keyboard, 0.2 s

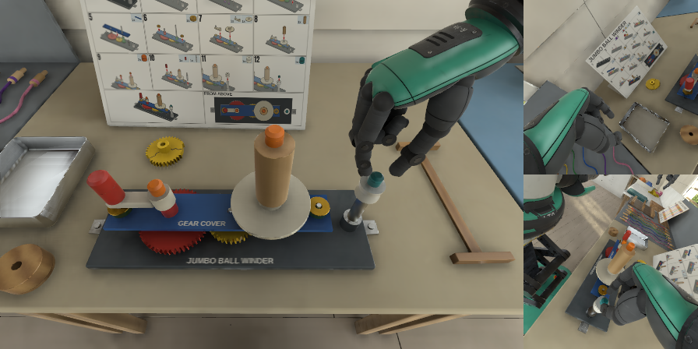R 131 205 172, -1 98 -20, -100 -1 0, 9, tips 15 30 125, 15 64 126, 6 43 73, -10 40 66, -21 39 59. L -443 51 204, 9 99 -4, -44 0 -90, 15, tips 15 -26 124, 15 -68 126, 6 -44 74, -10 -40 66, -21 -39 60. Base. Head 0 34. Camera 356, 0 79 61, 100 0 0

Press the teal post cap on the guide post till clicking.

R> x7 thumb 0 1 0 index 0 -3 0
